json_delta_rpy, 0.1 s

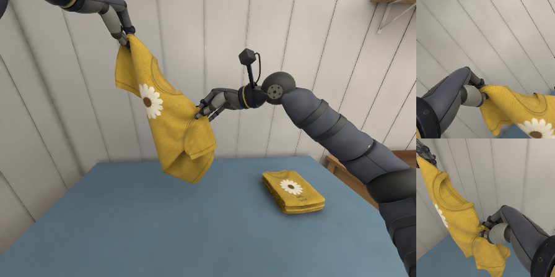R 596 -20 408, 0 79 -61, 95 19 24, 0, tips 16 41 125, 22 55 127, 2 50 127, -13 47 122, -28 49 109. L 614 142 582, 58 -18 -80, -76 24 -60, 0, tips 11 -44 123, 22 -48 125, 4 -54 128, -12 -47 122, -28 -88 110. Base. Head -5 25. Camera 142 -8 539, 90 -8 -42, -9 -100 0

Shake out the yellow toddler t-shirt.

{"right": {"position": {"x": -1.5, "y": 6.8, "z": -4.4}, "rotation": {"roll": 2.9, "pitch": 2.2, "yaw": 1.4}}, "left": {"position": {"x": -0.3, "y": -1.8, "z": 1.1}, "rotation": {"roll": 0.1, "pitch": 0.3, "yaw": -1.1}}}
